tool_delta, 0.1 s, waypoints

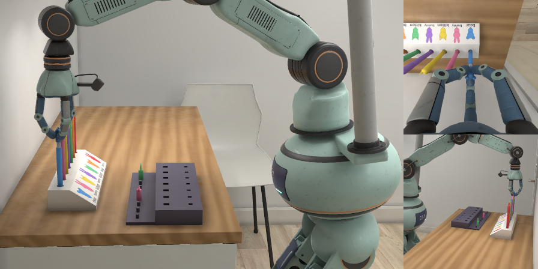R -321 378 1415, -1 100 0, -43 -1 -90, 6, tips 0 -10 146, 8 5 146, -12 6 146. Base. Camera 558, 0 26 97, 100 -2 0

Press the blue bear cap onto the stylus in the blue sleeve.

R500500523500500501494t499513493i483492489m519489488 B500499500
